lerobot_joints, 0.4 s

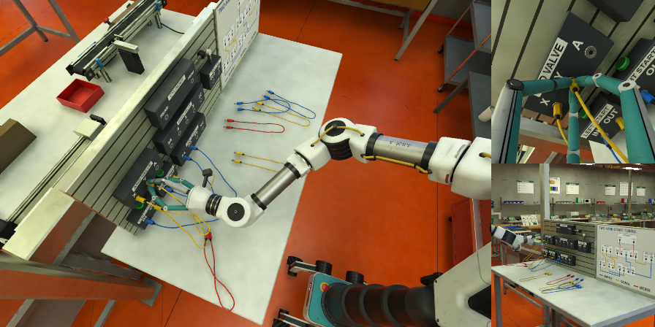R joints 59 26 -90 80 -27 -60 -73, 830 -73 216, 99 -5 -14, -14 1 -99, 6, tips 0 -8 197, 8 5 198, -9 6 198. Torso joints 476. Base. Camera 471 135 899, 14 -47 -87, -95 -32 2
{"j1.pos": 59.1, "j2.pos": 26.1, "j3.pos": -90.4, "j4.pos": 79.9, "j5.pos": -27.4, "j6.pos": -60.2, "j7.pos": -73.5, "grip.pos": 3, "thumb_x.pos": 0.0, "thumb_y.pos": -7.9, "thumb_z.pos": 196.8, "index_x.pos": 8.1, "index_y.pos": 5.2, "index_z.pos": 197.9, "middle_x.pos": -8.9, "middle_y.pos": 6.1, "middle_z.pos": 197.7, "t1.pos": 476.1, "forward.pos": 0.0, "left.pos": 0.0, "turn_left.pos": 0.0}

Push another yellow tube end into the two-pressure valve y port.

{"j1.pos": 59.1, "j2.pos": 26.0, "j3.pos": -90.4, "j4.pos": 79.8, "j5.pos": -27.3, "j6.pos": -60.1, "j7.pos": -73.5, "grip.pos": 7, "thumb_x.pos": 0.0, "thumb_y.pos": -11.5, "thumb_z.pos": 196.9, "index_x.pos": 11.5, "index_y.pos": 6.9, "index_z.pos": 198.2, "middle_x.pos": -12.0, "middle_y.pos": 8.3, "middle_z.pos": 197.9, "t1.pos": 476.1, "forward.pos": 0.2, "left.pos": 0.0, "turn_left.pos": 0.0}
